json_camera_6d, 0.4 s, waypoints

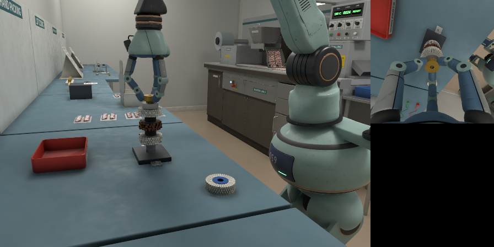R -84 -68 677, -1 97 26, 98 -4 21, 24, tips 0 -20 146, 17 10 146, -17 10 146. Base. Camera 264, 2 -97 -26
{"arm": {"position": [-0.084, -0.068, 0.677], "rotation": [-0.216, -0.256, 0.942, 0.976, -0.044, 0.212], "gripper": 0.024, "thumb": [0.000, -0.020, 0.146], "index": [0.017, 0.010, 0.146], "middle": [-0.017, 0.010, 0.146]}, "base": [0.000, 0.000, 0.000]}

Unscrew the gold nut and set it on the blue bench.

{"arm": {"position": [-0.084, -0.069, 0.677], "rotation": [-0.153, -0.258, 0.954, 0.988, -0.027, 0.152], "gripper": 0.022, "thumb": [0.000, -0.022, 0.146], "index": [0.018, 0.010, 0.146], "middle": [-0.018, 0.010, 0.146]}, "base": [0.000, 0.000, 0.000]}
